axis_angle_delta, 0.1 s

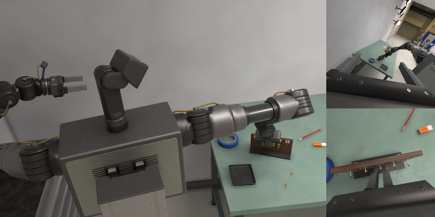R 356 -708 76, 31 -38 -87, -56 -82 16, 13. L 442 110 570, 12 -98 -17, -98 -15 16, 110. Camera -768 -19 1212, 81 -13 -57, -22 -97 -10

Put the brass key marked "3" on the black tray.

right position: -0.3 0.2 0.2; rotation: 0.75 0.67 0.00 1.1; gripper: 1.0
left position: 0.0 0.0 0.0
